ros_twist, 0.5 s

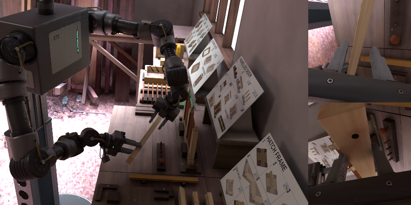R 463 -10 162, 78 50 -37, -42 -1 -91, 41. L 502 120 228, -42 0 -91, 91 0 -42, 40. Base. Camera 878 -1045 1015, -28 83 -49, 93 36 7

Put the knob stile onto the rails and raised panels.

right_twist: {linear: {x: 0.000, y: 0.000, z: 0.000}, angular: {x: 0.00, y: 0.00, z: 0.00}}
right_gripper: {position: 0.032}
left_twist: {linear: {x: -0.045, y: -0.002, z: -0.095}, angular: {x: -0.01, y: -0.02, z: 0.02}}
left_gripper: {position: 0.040}
cmd_vel: {linear: {x: 0.000, y: 0.000}, angular: {z: 0.000}}
